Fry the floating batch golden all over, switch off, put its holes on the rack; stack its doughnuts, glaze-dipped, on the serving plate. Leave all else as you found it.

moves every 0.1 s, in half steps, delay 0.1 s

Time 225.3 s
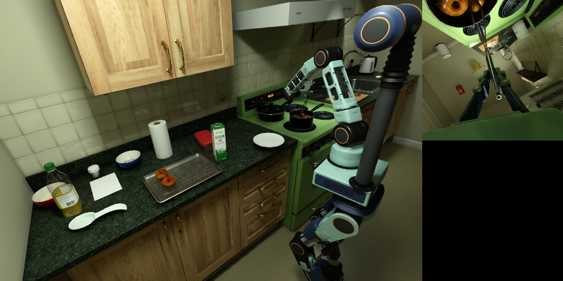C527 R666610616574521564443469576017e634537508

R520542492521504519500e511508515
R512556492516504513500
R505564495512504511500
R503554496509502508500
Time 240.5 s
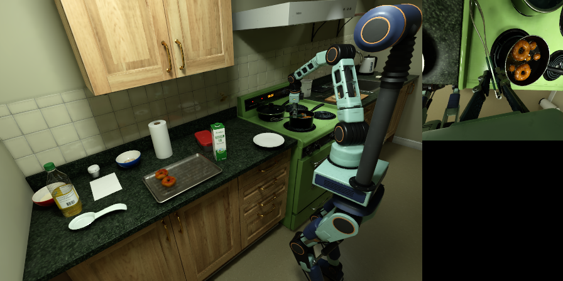C527 R637644598512597520552477582017e647536508

R491542486501528525500
R490540490501528525500
R489538494499530524500
R490538500499530524500
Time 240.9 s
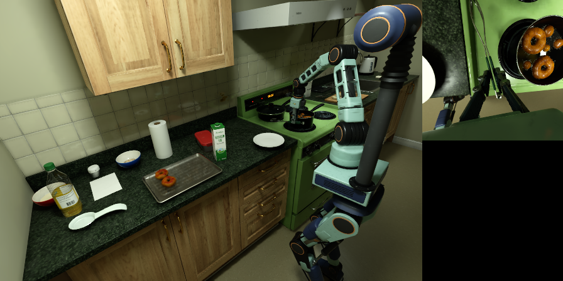C527 R635653596498598519572489568017e651537510

R493544505499526522500
R494548509500522520500
R496550507500512512500
R500550502501504504500
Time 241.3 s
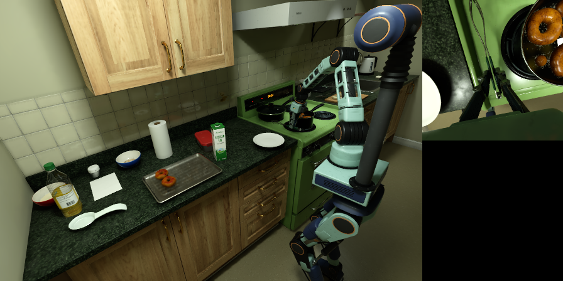C527 R634663598487597519583500556017e655541516

R498546500
R498540498
R500522500
R502508500
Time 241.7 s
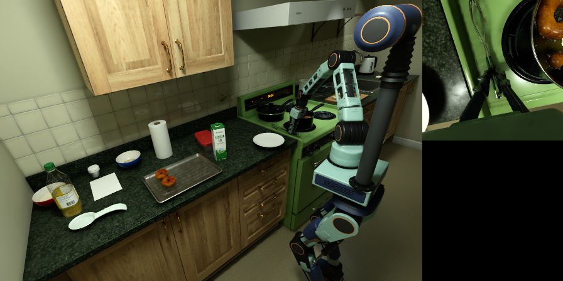C527 R633672597487597520583500555017e656545520

hold
hold
R500498500
hold
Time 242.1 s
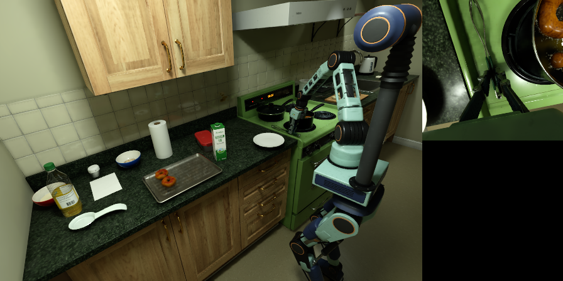C527 R633672597487597520583500555017e656545520

hold
hold
hold
R500500500500500500529
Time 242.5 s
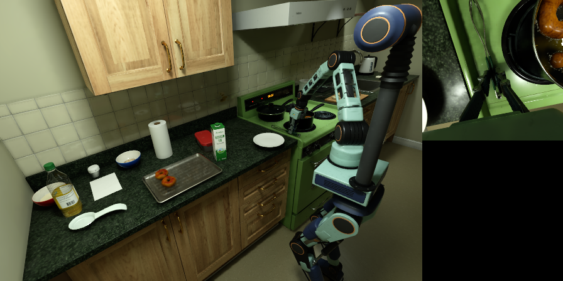C527 R633672597487597520583500555017e656545520

hold
hold
hold
hold
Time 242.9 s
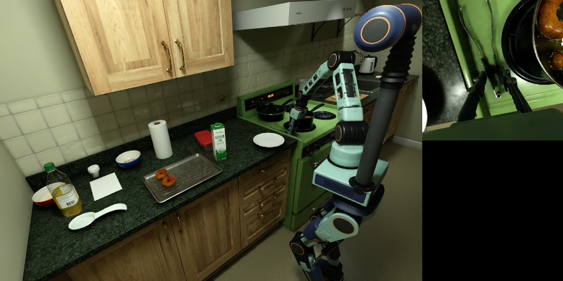C527 R633672597487597520583500555046e656545520

hold
R500490500
R500472500
R500452498
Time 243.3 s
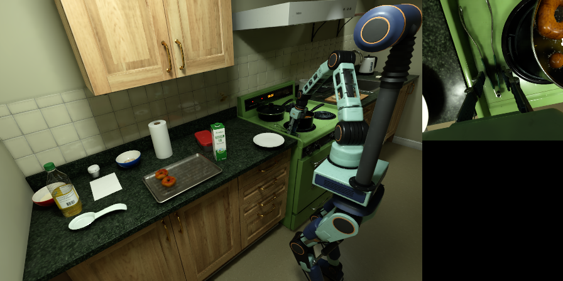C527 R633669597487597520583500555046e655543518

R503438496
R503426495498500500500
R504418491496498497500
R504422491496498497500
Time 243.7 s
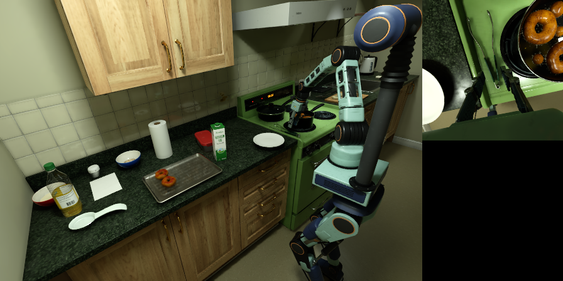C527 R634653596488597519583500556046e655537510

R504438491496500499500
R503462495496500499500
R502484498
hold
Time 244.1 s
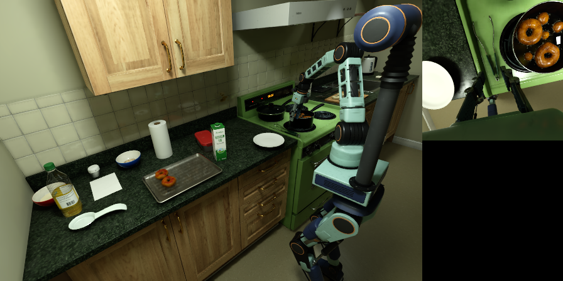C527 R635643595488598517583500556046e654534506

hold
hold
hold
hold
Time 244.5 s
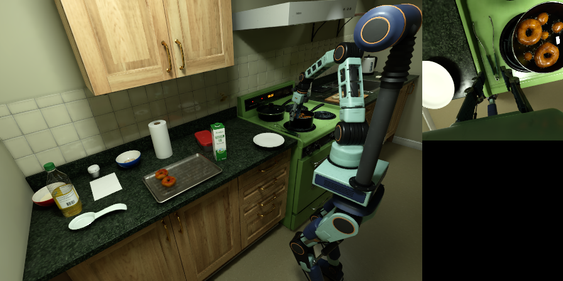C527 R635644595488598517583500556046e654535506

hold
hold
hold
hold
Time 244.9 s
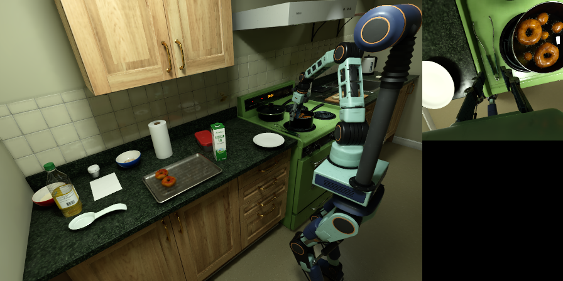C527 R635644595488598517583500556046e654535506

hold
hold
hold
hold
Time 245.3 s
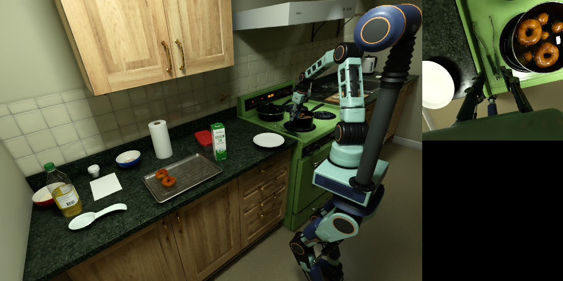C527 R635644595488598517583500556046e654535506

hold
hold
hold
hold
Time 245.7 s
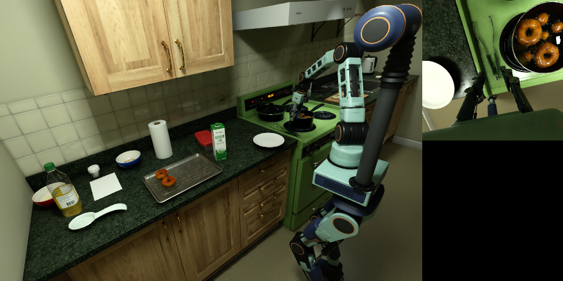C527 R635644595488598517583500556046e654535506

hold
hold
hold
hold
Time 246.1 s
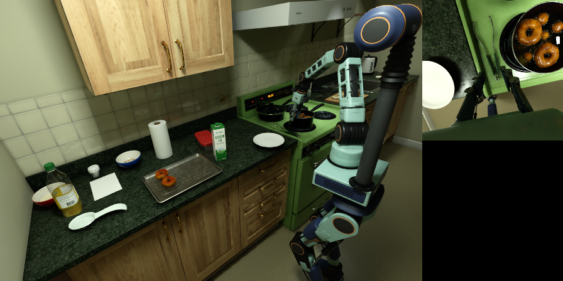C527 R635644595488598517583500556046e654535506

hold
hold
hold
hold
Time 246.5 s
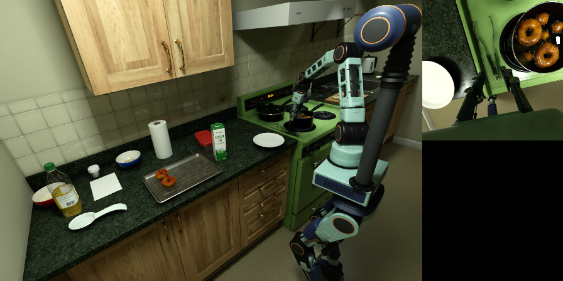C527 R635644595488598517583500556046e654535506

hold
hold
hold
hold
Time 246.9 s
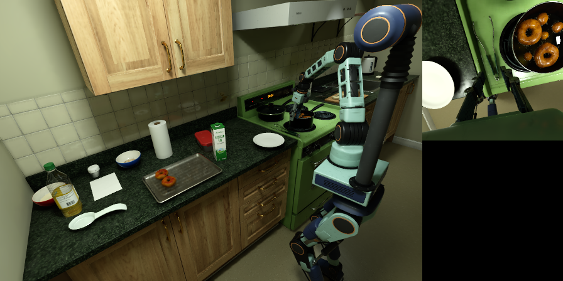C527 R635644595488598517583500556046e654535506

hold
hold
hold
hold
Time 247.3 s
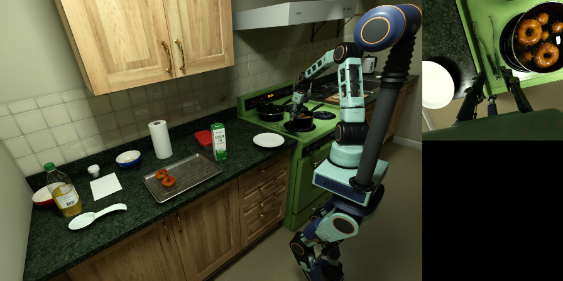C527 R635644595488598517583500556046e654535506

hold
hold
hold
hold
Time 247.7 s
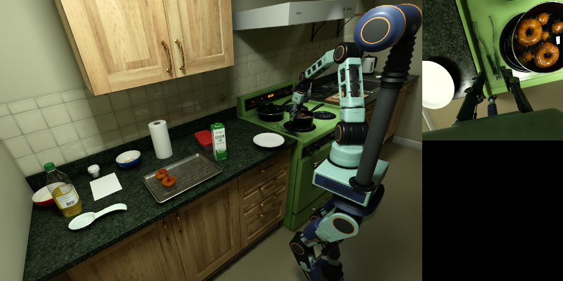C527 R635644595488598517583500556046e654535506

hold
hold
hold
hold
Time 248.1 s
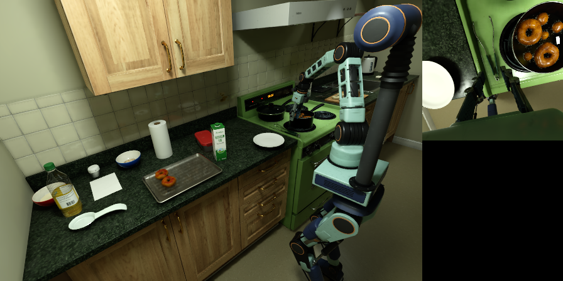C527 R635644595488598517583500556046e654535506

hold
hold
hold
hold
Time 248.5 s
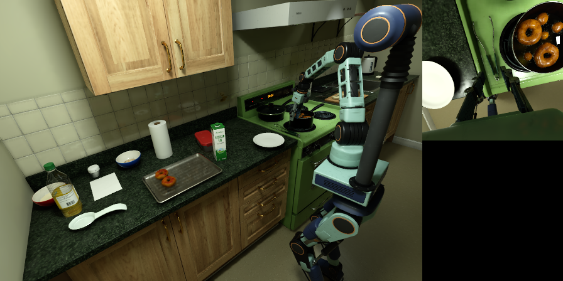C527 R635644595488598517583500556046e654535506

hold
hold
hold
hold
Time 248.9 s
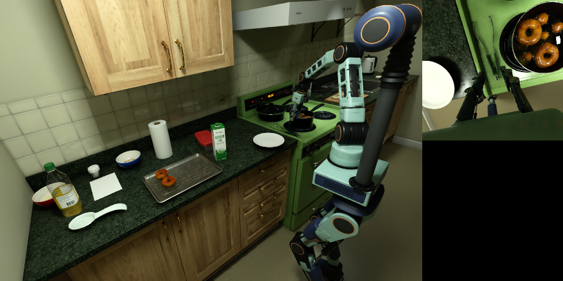C527 R635644595488598517583500556046e654535506

hold
hold
hold
hold
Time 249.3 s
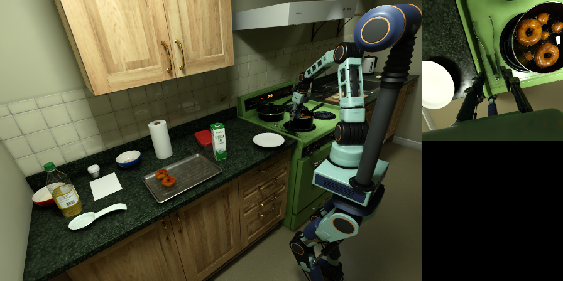C527 R635644595488598517583500556046e654535506

hold
hold
hold
hold
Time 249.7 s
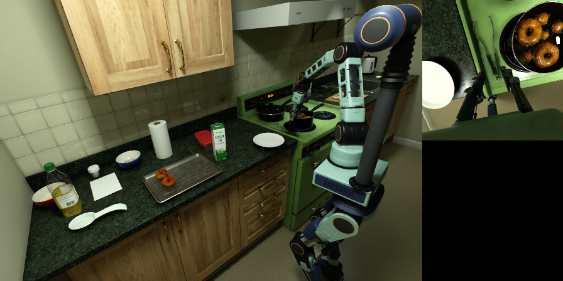C527 R635644595488598517583500556046e654535506

hold
hold
hold
hold
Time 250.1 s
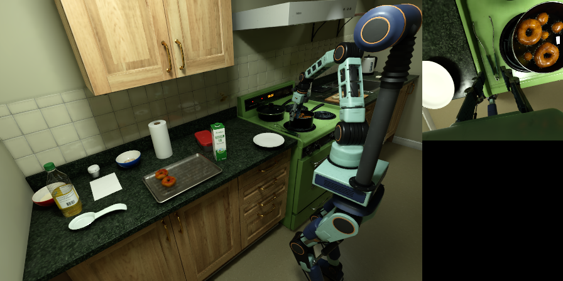C527 R635644595488598517583500556046e654535506

hold
hold
hold
hold
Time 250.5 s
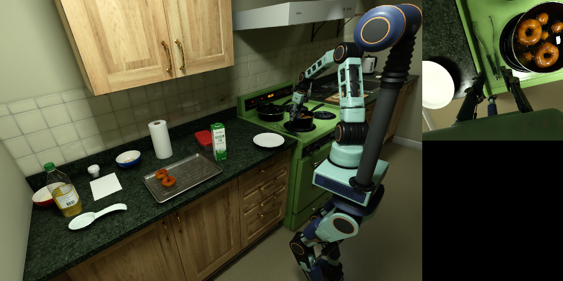C527 R635644595488598517583500556046e654535506

hold
hold
hold
hold
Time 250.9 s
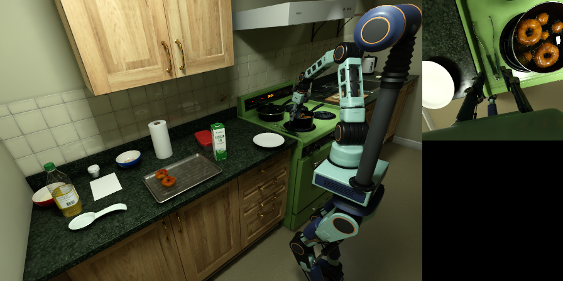C527 R635644595488598517583500556046e654535506

hold
hold
hold
hold
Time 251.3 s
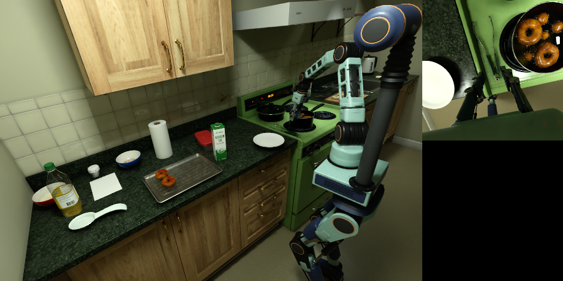C527 R635644595488598517583500556046e654535506

hold
hold
hold
hold
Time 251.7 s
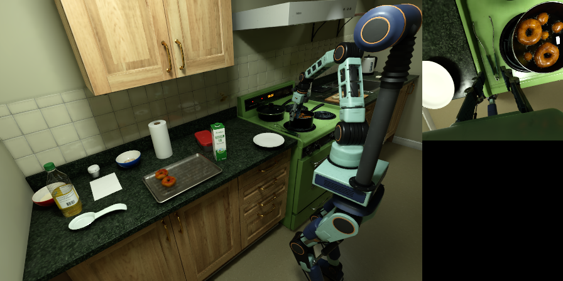C527 R635644595488598517583500556046e654535506

hold
hold
hold
hold
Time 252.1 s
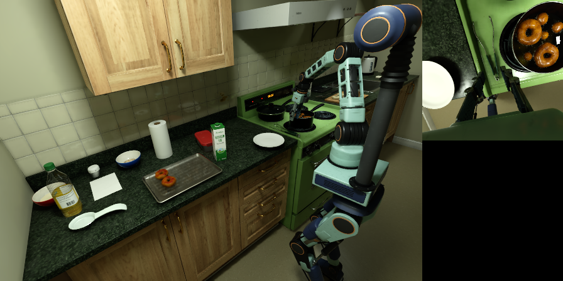C527 R635644595488598517583500556046e654535506

hold
hold
hold
hold
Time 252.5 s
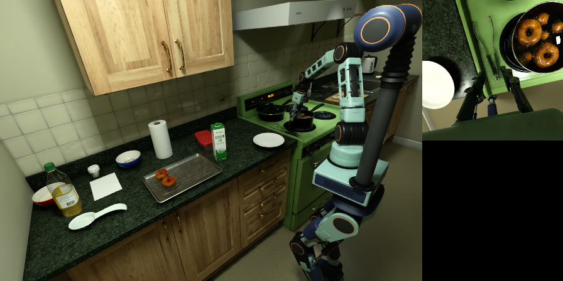C527 R635644595488598517583500556046e654535506

hold
hold
hold
hold
